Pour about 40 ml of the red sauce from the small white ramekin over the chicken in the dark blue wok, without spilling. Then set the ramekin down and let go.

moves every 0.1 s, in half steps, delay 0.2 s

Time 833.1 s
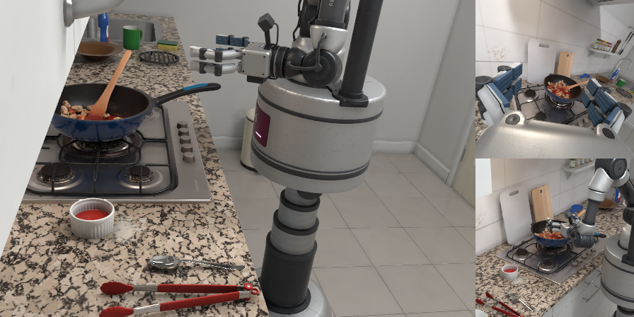C527 R489570509407507537537499593120e552488513

hold
R494502494
R489506483
R477516469501498496500
R468524453498496492500
R459538442496492483500
R453550433496488476500
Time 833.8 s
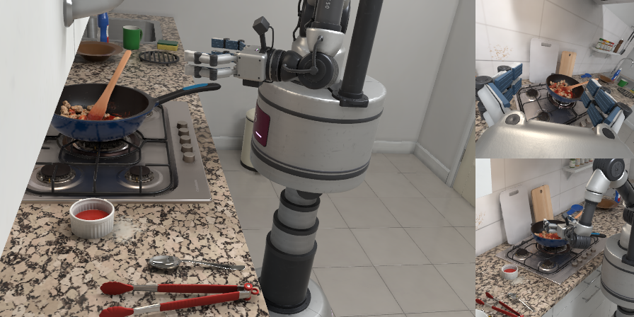C527 R486572504407508536536498593120e551489511

R453558433496486469500
R457560438494484465500
R463558447492482464500
R467556455492482464500
R470556459492482464500
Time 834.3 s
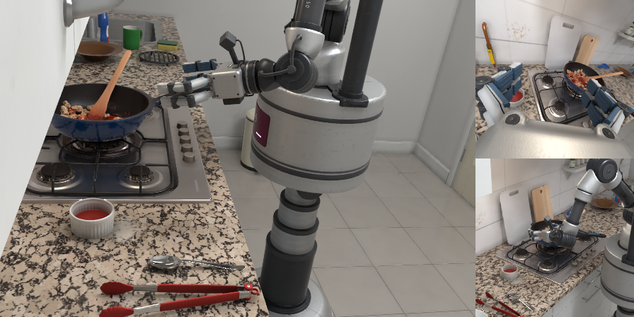C527 R474585489409531527526494596120e544493509

R470556461494482462500
R472558463494482462500
R472558465494484462500
R470562466492484464500
R469564468492482464500
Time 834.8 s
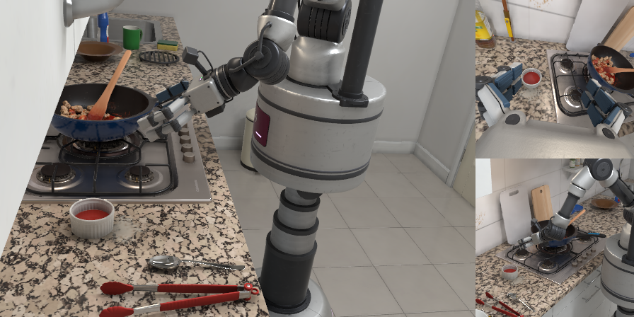C527 R467600479420559512510493599120e536493512

R468572469494482465500
R465576470494484465500
R464578472495486468500
R463576476495488475500
R468566484496492483500
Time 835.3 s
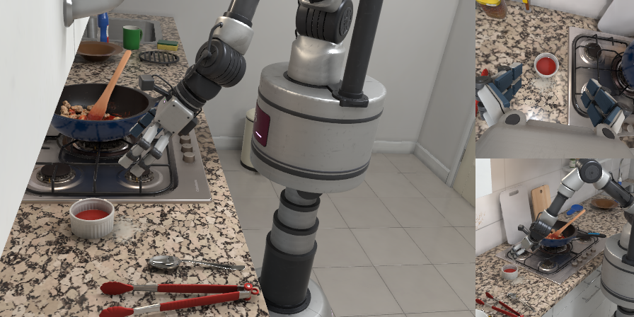C527 R458617470441581499495497600120e524499512

R473554490498494489500
R480540494
R485528497
R493516500498500499500
R497504498
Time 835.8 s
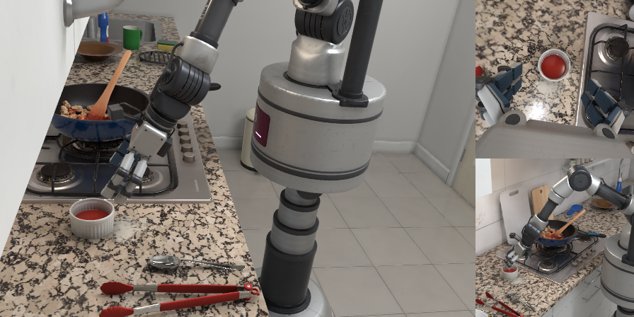C527 R451632467451587495489499599120e513510510

hold
hold
R500502500
R492508497
R483518496
R472532496
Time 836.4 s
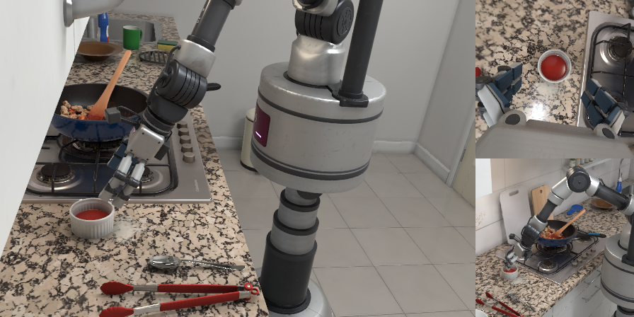C527 R450633467451587494489500599120e512512510

R466540494
R464546496500502500500
R467542495
R473538497
R479530496499500502484
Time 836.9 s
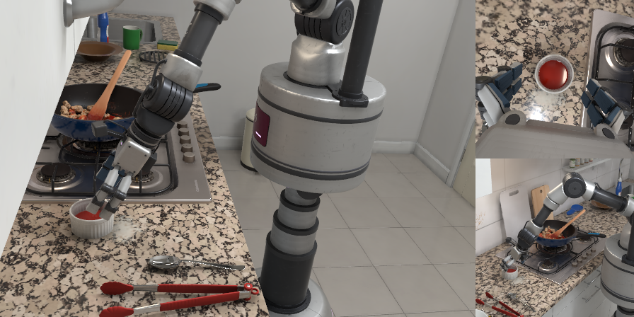C527 R443641466452587495489500599120e507520508

R485522497
R489516498
hold
hold
hold
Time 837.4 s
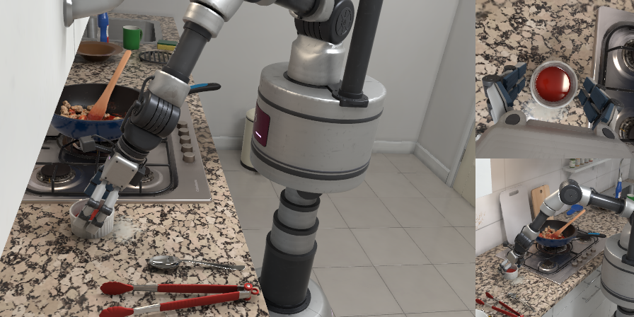C527 R438648465451587495490500600106e504529507

R500500500500500500474
hold
hold
hold
hold
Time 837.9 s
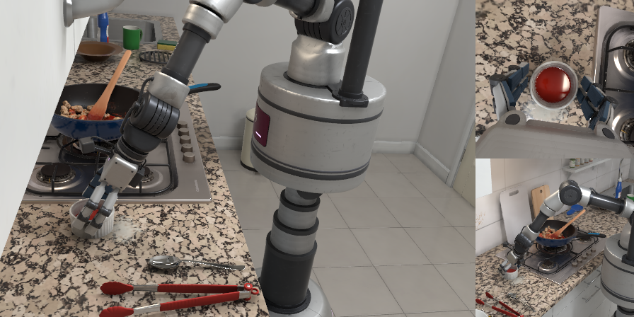C527 R438649465451587495490500600100e504529507

hold
hold
hold
hold
hold
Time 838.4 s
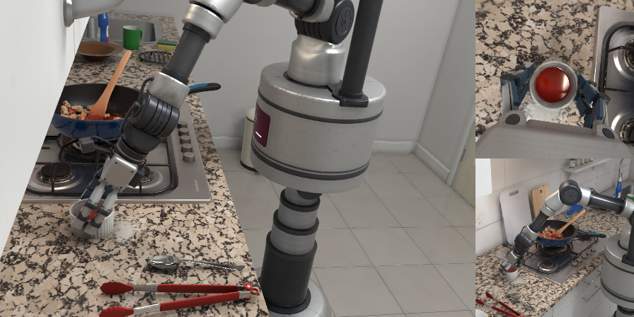C527 R438649465451587495490500600088e504529507

R500490500
R500478500
R498458503
R499446509
R495432518
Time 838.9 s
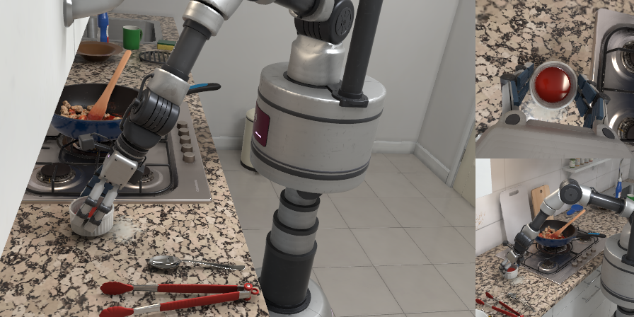C527 R438646465451587495490500599088e504528507

R493424529500504500500
R489416546500508500500
R485416560500510500500
R480420575500512500500
R476428587503516499500
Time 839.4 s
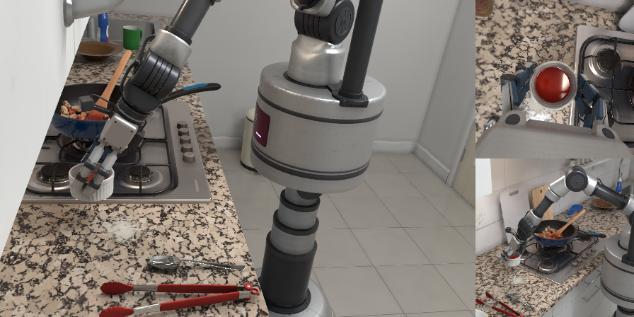C527 R436628472451587496493501600088e506513514

R475438596503520499500
R475446601502522501500
R473456607501524503500
R472464608501524506500
R471470610502526508500
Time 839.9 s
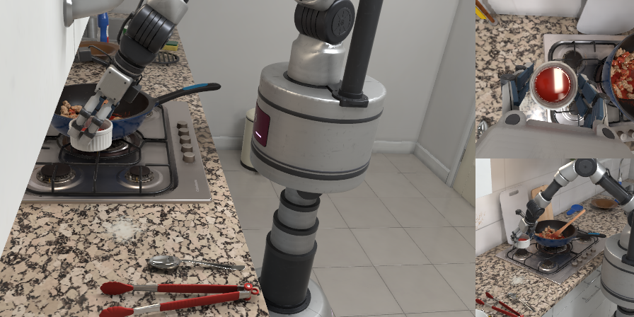C527 R430612495450587504508500600088e507498527

R471474610503526509500
R473478611503524509500
R473484611505524510500
R472490613506522513500
R470494612506520513500
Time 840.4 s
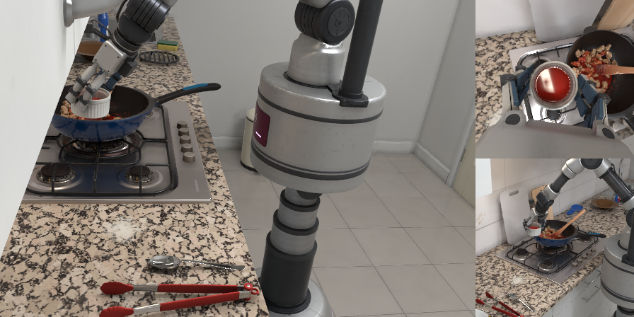C527 R423605523446583516529500596088e506492539

R472498613507518514500
R472500608507516514500
R475506601507512514500
R478506588507510514500
R484510573507506512500
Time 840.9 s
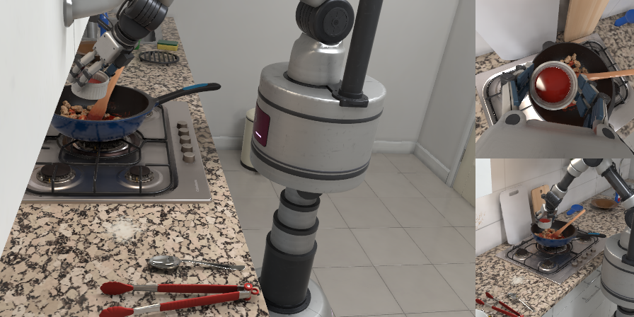C527 R415604552441575529544500590088e502492549

R486508555506504509500
R489506538505502508500
R493504526
R498502513
R499500504502500501500
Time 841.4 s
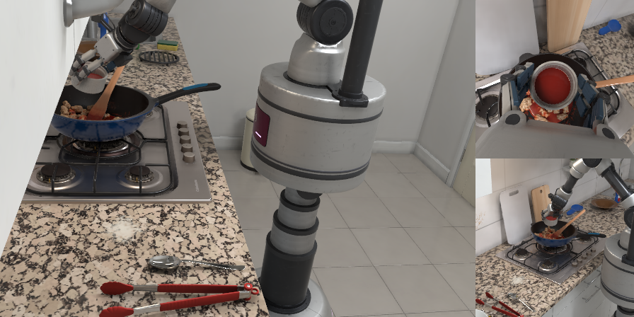C527 R411607567436568535548500588088e497494555

hold
hold
hold
R502498501502500504500
R502500501505500510500
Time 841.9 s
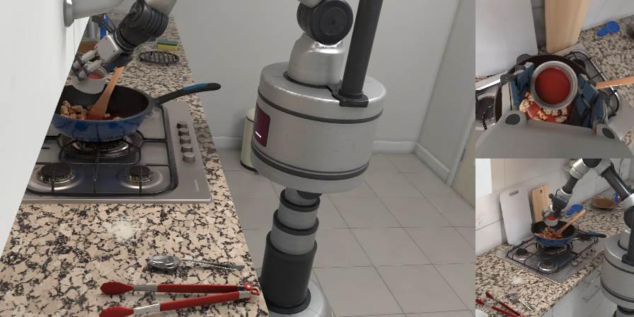C527 R411607568435567535548500588088e497495556

R503502499510500518500
R503504499514500523500
R504504498516500527500
R504502498516500527500
R505500496514500526500
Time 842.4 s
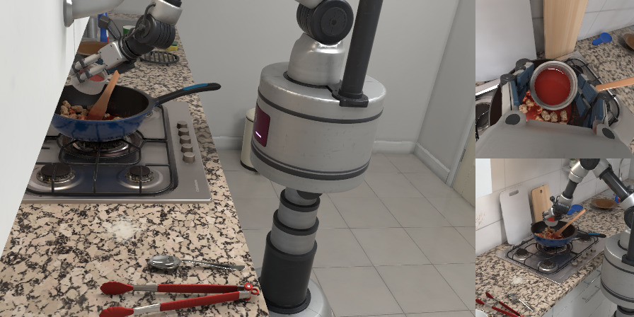C527 R411607568427555540548500588088e495498553

R505498496512500525500
R504496498512500522500
R504496498510500518500
R504494501509500515500
R506494499509500515500
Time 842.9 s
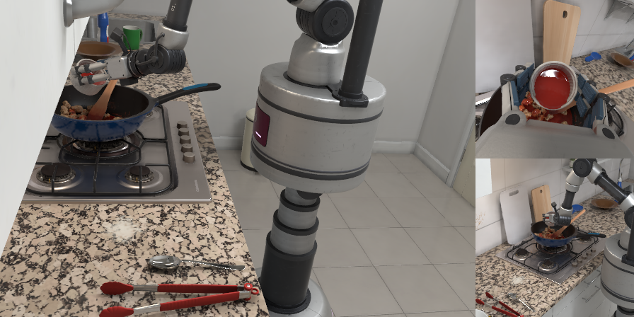C527 R412607568417533545548500588088e490507547

R504494498511500517500
R502494497511500517500
R504494498509500515500
R504494498508500517500
R506494499508500517500
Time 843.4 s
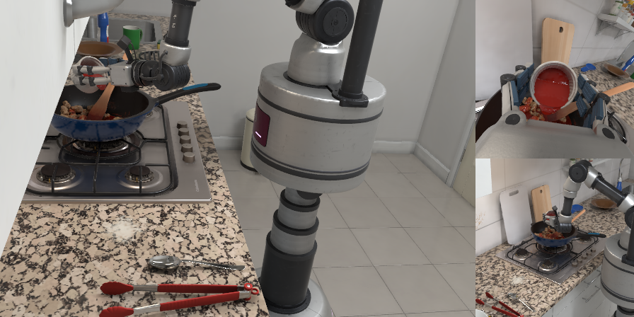C527 R413606567413518547547500588088e486514544

R504494498509500515500
R504494498507500514500
R504496498507502514500
R504496498507500512500
R504496498508500510500
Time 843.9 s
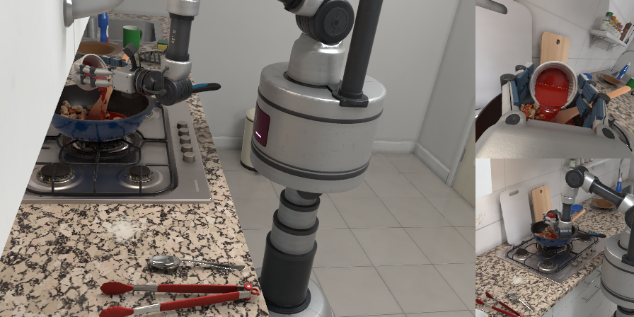C527 R414605567412503547547500588088e484521541

R504496498505500510500
R504498498505500508500
hold
R500498500501500503500
hold
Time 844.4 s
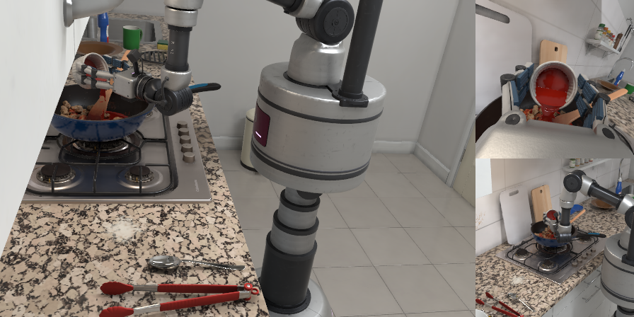C527 R415604566412493548548500588088e482527540

hold
hold
hold
hold
hold
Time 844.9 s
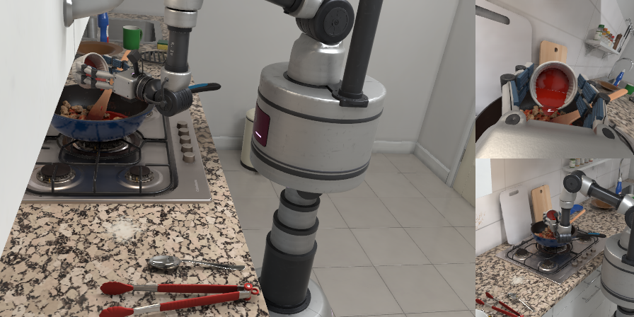C527 R415604566412493548548500588088e482527540

hold
hold
hold
R500500500498500496500
R499502502495500492500
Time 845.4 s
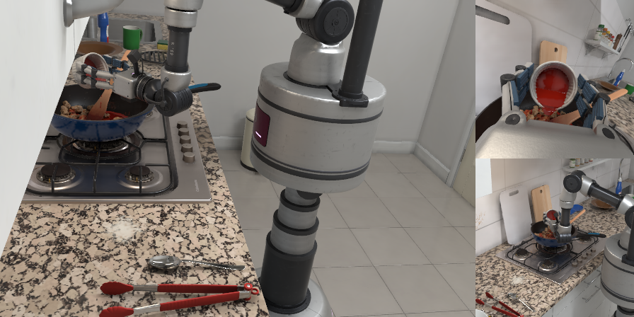C527 R415604566412493548548500588088e482527540

R496504502493500486500
R495504504490500482500
R492506505488500475500
R492508505484500473500
R492508505484500470500
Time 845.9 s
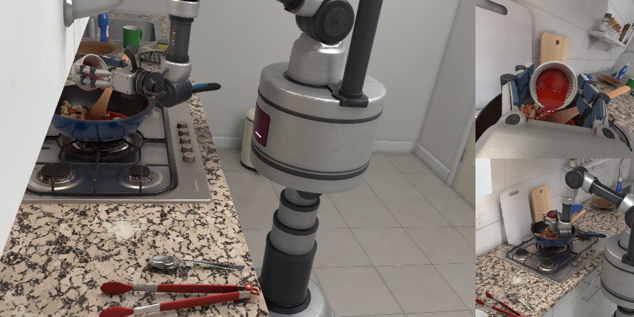C527 R414605567412505548548500588088e484522541

R494508506484500470500
R492506505484500470500
R495506504482500469500
R496502502482500469500
R496500502484500470500
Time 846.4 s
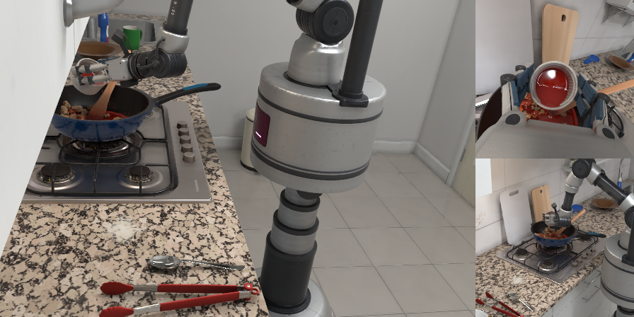C527 R412607568418535545548500588088e489508546

R496496502485500471500
R496494502485500471500
R498494499486498474500
R500492493487500480500
R509490468489498483500
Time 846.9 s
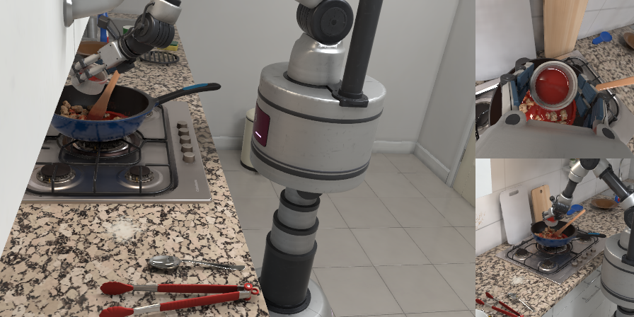C527 R411607568431561538548499588088e495498553

R516486439493498486500
R523486410493494486500
R526488398493492486500
R528492392493488486500
R529496390493486486500
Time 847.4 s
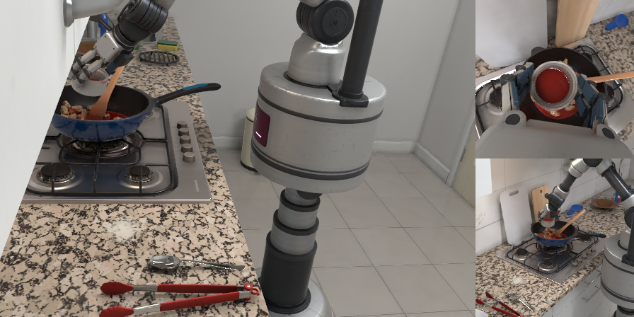C527 R415605555440573531545500589088e500493552

R528500387493482486500
R528504387494480487500
R530510388496478488500
R530514388496476488500
R530520388497474491500
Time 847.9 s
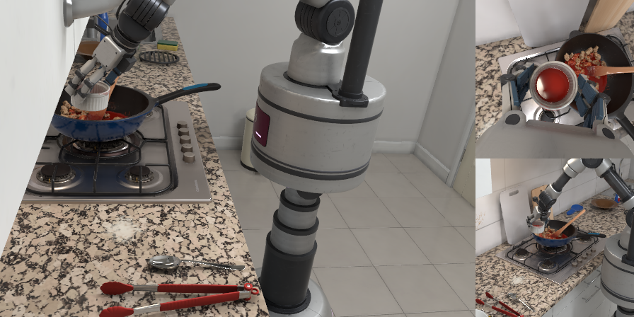C527 R422605526446582519532500595088e506491542

R528524392498476492500
R528530392498476492500
R527536393499476494500
R527544396498476496500
R527550400498478499500
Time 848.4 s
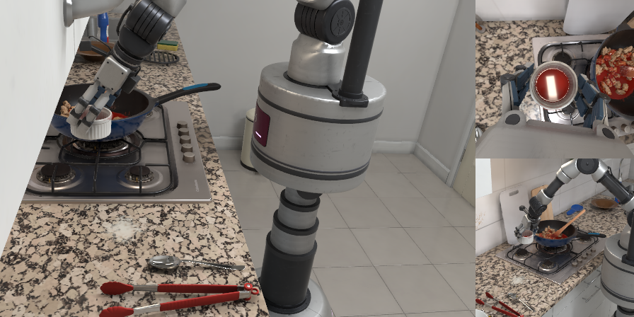C527 R429611498450586506512499599088e507496531

R524558408498480499500
R522564419500484500500
R519568431500488500500
R515570443499490502500
R510568459497492501500
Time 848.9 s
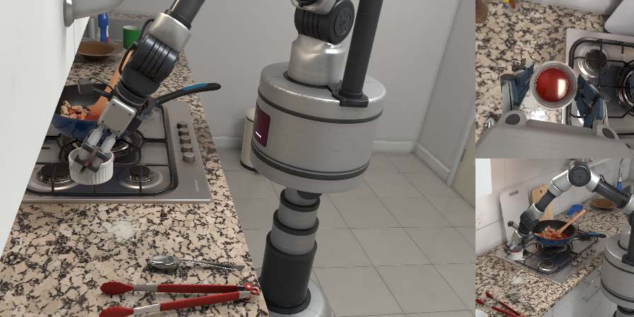C527 R436625475451587498495499600088e507508517

R507564471
R505558482500498500500
R503550488
R502540494
R501534498
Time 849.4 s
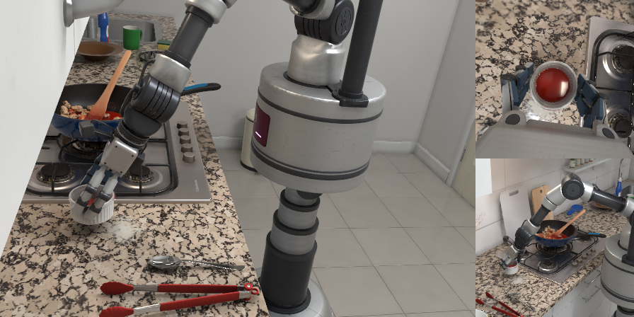C527 R438642466451587495490500599088e505522509

R501524498
R501516498
R500506500
hold
hold
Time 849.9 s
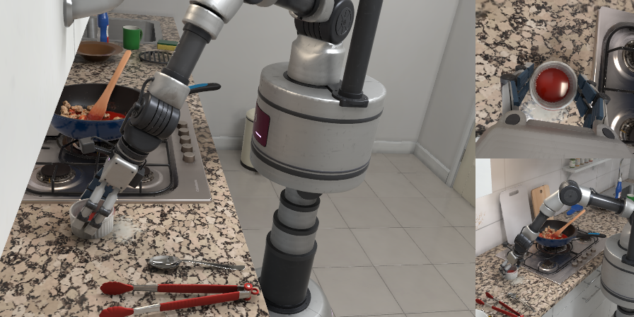C527 R438649465451587495490500599088e504529507

hold
hold
hold
hold
hold
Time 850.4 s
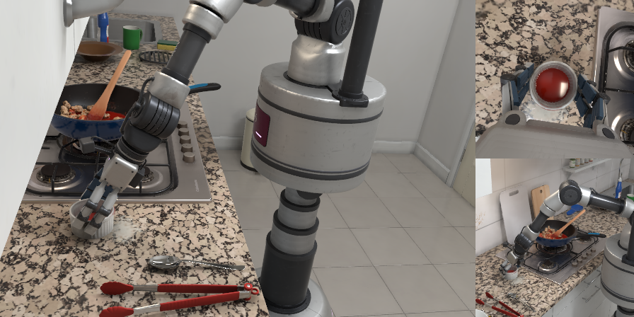C527 R438649465451587495490500599088e504529507

hold
hold
R500502500500500500514
hold
hold
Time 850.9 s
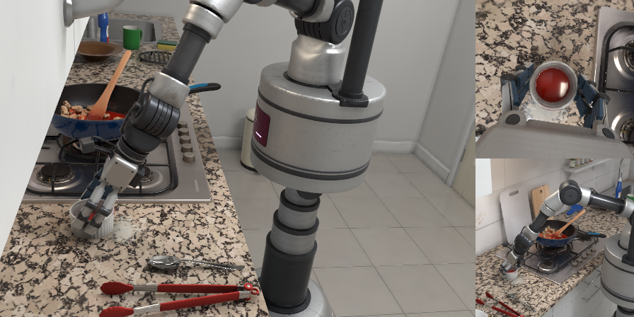C527 R438649465451587495490500599088e504529507

hold
hold
R500500500
R500498500500500500518
R506488502
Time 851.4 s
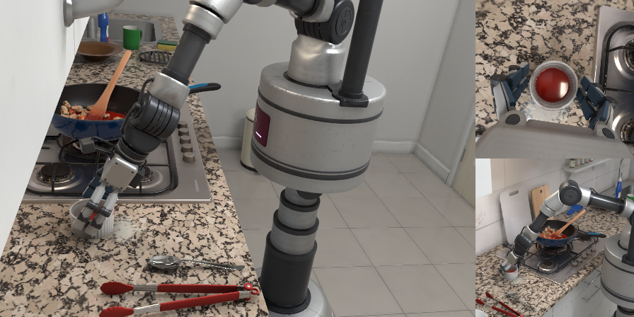C527 R438649465451587495490500599102e504529507

R515474503
R530452505
R541436507
R553420513
R561414520
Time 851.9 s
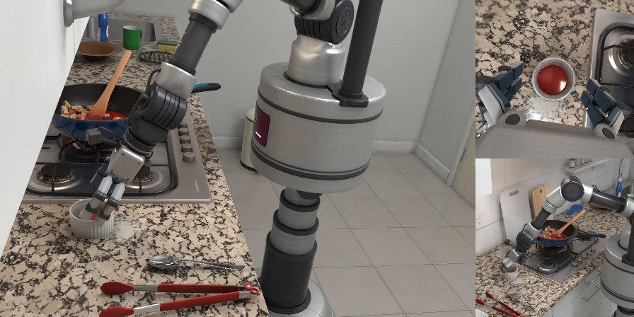C527 R442642466451587494490501599120e506524508

R565412525
R562420529
R555436529
R544452524
R533466519
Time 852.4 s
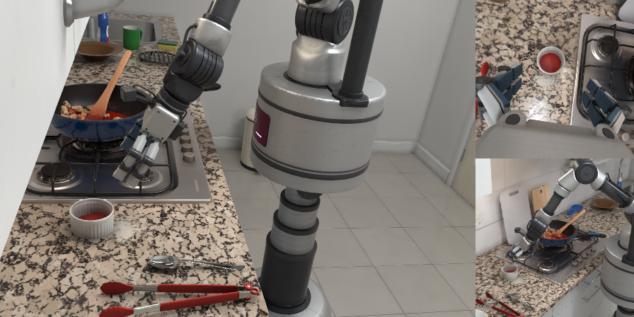C527 R457621471450587494490501599120e518502514

R520480513
R509490508
hold
R500500500
hold
